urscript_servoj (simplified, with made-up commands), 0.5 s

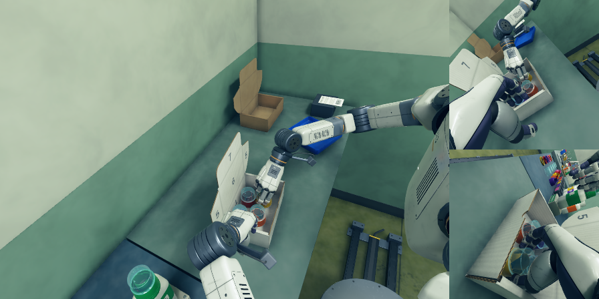R joints 42 36 -59 102 69 -57 -54, 510 -55 828, 33 4 -94, -12 99 0, 47, tips 14 13 124, 24 75 125, 6 75 126, -10 43 55, -22 42 50. L joints 46 62 -48 111 105 -66 -48, 455 194 947, 0 -14 -99, -11 98 -14, 48, tips 15 -15 124, 21 -78 125, 4 -78 125, -13 -78 121, -28 -81 109. Torso joints 702. Base. Camera 283 508 1564, 43 -64 -64, -87 -49 -9
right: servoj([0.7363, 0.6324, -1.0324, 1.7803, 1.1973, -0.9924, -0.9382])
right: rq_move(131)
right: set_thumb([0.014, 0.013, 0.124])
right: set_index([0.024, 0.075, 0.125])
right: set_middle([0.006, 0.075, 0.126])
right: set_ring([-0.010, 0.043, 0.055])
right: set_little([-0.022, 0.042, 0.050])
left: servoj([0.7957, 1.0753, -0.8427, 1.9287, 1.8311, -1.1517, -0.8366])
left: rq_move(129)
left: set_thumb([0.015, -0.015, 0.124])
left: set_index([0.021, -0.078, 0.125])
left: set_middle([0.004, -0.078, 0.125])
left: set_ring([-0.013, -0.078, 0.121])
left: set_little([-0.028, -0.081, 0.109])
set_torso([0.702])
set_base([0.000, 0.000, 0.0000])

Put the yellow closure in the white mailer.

right: servoj([0.7910, 0.6499, -1.0044, 1.8546, 1.2207, -1.0655, -0.8682])
right: rq_move(20)
right: set_thumb([0.015, -0.010, 0.123])
right: set_index([0.024, 0.096, 0.125])
right: set_middle([0.006, 0.097, 0.125])
right: set_ring([-0.010, 0.042, 0.059])
right: set_little([-0.022, 0.041, 0.053])
left: rq_move(128)
left: set_thumb([0.015, -0.016, 0.124])
left: set_ring([-0.013, -0.078, 0.122])
left: set_little([-0.027, -0.081, 0.110])
set_base([0.000, 0.000, 0.0002])
